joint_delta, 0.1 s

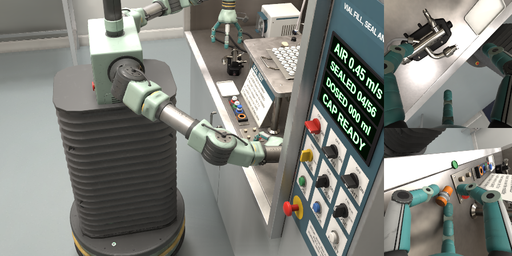R joints 69 51 -80 55 -81 116 93, 493 -302 23, -26 80 -53, 74 52 42, 34, tips 0 -25 146, 22 12 147, -21 13 147. L joints 83 47 -63 82 -135 135 -120, 533 294 146, -7 -23 -97, -28 -93 24, 121, tips 0 68 147, 59 -34 147, -59 -34 147. Torso joints 256. Base. Camera -28 -1459 1093, 18 76 -62, 98 -22 1

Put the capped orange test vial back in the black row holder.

R500500500500500500500492t500505501i497498501m504497500 Lt500500499i500501500m500500500 B500500500
